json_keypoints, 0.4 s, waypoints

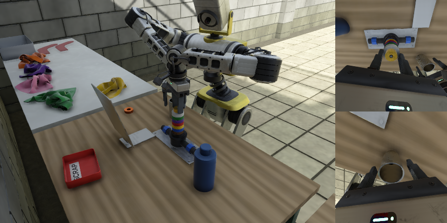R 275 -28 70, 0 0 -100, 52 -85 0, 83. L 412 143 178, 0 0 -100, -34 -94 0, 42. Base. Camera 965 749 644, -55 -66 -51, -76 65 -3
{"right": {"points": [275.1, -27.5, 189.8, 248.2, 16.2, 69.9, 301.8, -71.2, 69.8]}, "left": {"points": [412.4, 143.2, 298.3, 401.9, 114.1, 178.3, 422.8, 172.1, 178.3]}, "base": [0.0, 0.0, 0.000]}

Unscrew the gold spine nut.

{"right": {"points": [275.2, -27.5, 190.2, 248.4, 16.2, 70.2, 301.9, -71.3, 70.2]}, "left": {"points": [412.0, 143.2, 297.3, 410.3, 133.1, 177.3, 413.8, 152.8, 177.3]}, "base": [-0.2, -0.1, 0.000]}
